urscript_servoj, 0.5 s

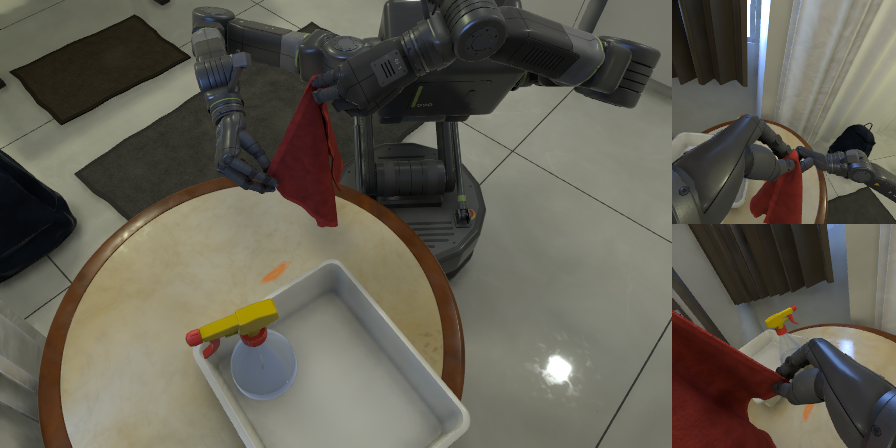R joints 120 119 -73 132 -74 39 -118, 451 -374 892, 46 71 -53, 86 -50 8, 0, tips 15 38 126, 25 48 125, 8 51 127, -10 41 59, -21 40 54. L joints 148 -4 -73 66 -59 53 -126, 439 -278 1092, -46 -59 -66, -74 67 -9, 0, tips 14 -37 126, 23 -48 125, 7 -50 126, -10 -43 56, -22 -42 51. Torso joints 48. Camera 1023 -284 1581, -57 3 -82, 4 100 0
servoj([2.0905, 2.0801, -1.2715, 2.3044, -1.2859, 0.6887, -2.0574]) # right
rq_move(255) # right
set_thumb([0.015, 0.038, 0.126]) # right
set_index([0.025, 0.048, 0.125]) # right
set_middle([0.008, 0.051, 0.127]) # right
set_ring([-0.010, 0.041, 0.059]) # right
set_little([-0.021, 0.040, 0.054]) # right
servoj([2.5783, -0.0659, -1.2762, 1.1565, -1.0272, 0.9212, -2.2067]) # left
rq_move(255) # left
set_thumb([0.014, -0.037, 0.126]) # left
set_index([0.023, -0.048, 0.125]) # left
set_middle([0.007, -0.050, 0.126]) # left
set_ring([-0.010, -0.043, 0.056]) # left
set_little([-0.022, -0.042, 0.051]) # left
set_torso([0.048])

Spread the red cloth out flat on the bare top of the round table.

servoj([2.0583, 1.9408, -1.1026, 2.0895, -1.3267, 0.8425, -2.0575]) # right
set_thumb([0.017, 0.058, 0.118]) # right
set_index([0.022, 0.040, 0.122]) # right
set_middle([0.005, 0.040, 0.121]) # right
set_ring([-0.011, 0.043, 0.056]) # right
set_little([-0.021, 0.041, 0.052]) # right
servoj([2.6114, -0.0139, -1.4074, 1.2842, -1.0882, 0.7509, -2.0325]) # left
set_thumb([0.017, -0.058, 0.118]) # left
set_index([0.021, -0.040, 0.121]) # left
set_middle([0.006, -0.042, 0.121]) # left
